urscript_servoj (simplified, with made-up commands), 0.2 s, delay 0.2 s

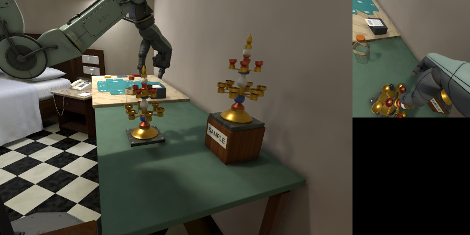R joints -29 7 121 6 -100 -10, 468 254 243, -11 -9 -99, 75 65 -14, 39, tips 24 16 149, 19 96 150, 8 53 89, -14 48 79. Torso joints 665. Base. Camera 493 -497 366, 9 93 -37, 100 -8 5
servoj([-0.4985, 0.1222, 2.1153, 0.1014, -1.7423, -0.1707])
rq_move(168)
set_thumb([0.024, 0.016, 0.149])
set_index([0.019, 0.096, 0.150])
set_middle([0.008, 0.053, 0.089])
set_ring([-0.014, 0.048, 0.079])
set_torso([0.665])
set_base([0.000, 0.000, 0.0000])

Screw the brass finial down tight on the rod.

servoj([-0.4633, 0.1442, 2.0859, 0.1211, -1.7368, -0.2016])
rq_move(180)
set_thumb([0.017, 0.021, 0.148])
set_index([0.020, 0.096, 0.150])
set_ring([-0.014, 0.048, 0.080])
set_base([0.000, 0.000, -0.0005])
